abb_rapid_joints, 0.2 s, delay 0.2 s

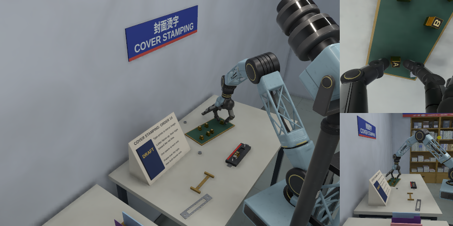R joints -2 38 -20 93 20 49 -53, 779 -135 42, 6 4 -100, 89 44 7, 28, tips 0 -27 176, 30 125 157, 0 25 178, -30 125 157. Torso joints 404. Base. Camera -398 897 1067, 74 -41 -53, -49 -87 -2
MoveAbsJ [-2.1,38.2,-19.8,92.8,20.0,49.4,-52.7], vmax, fine, tool0;
g_MoveTo 28.4;
Set_thumb [0.0,-27.0,175.5];
Set_index [30.3,124.6,156.9];
Set_middle [0.0,24.7,178.2];
Set_ring [-30.3,124.5,157.0];
Set_torso [403.7];
Set_base [0.0,0.0,0.0];

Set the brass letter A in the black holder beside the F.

MoveAbsJ [-2.1,38.2,-19.8,92.8,20.0,49.3,-52.7], vmax, fine, tool0;
g_MoveTo 19.4;
Set_thumb [0.0,-23.5,175.5];
Set_middle [0.0,20.2,178.2];
Set_ring [-30.3,125.2,157.0];
Set_base [-0.1,0.0,0.0];
